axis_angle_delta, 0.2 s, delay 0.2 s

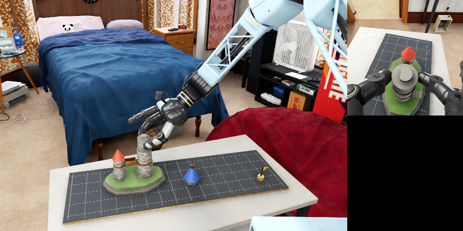R 626 476 186, -29 70 -65, 92 39 1, 43, tips 0 -35 175, 30 103 173, 0 31 178, -30 99 175. Camera -224 386 706, 89 -1 -45, 0 -100 2

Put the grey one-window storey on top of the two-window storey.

position: 0.3 -0.9 0.9; gripper: 5.7; thumb: 0.0 -0.8 0.0; index: 0.0 1.2 -0.9; middle: 0.0 0.7 0.0; ring: 0.0 1.4 -0.9
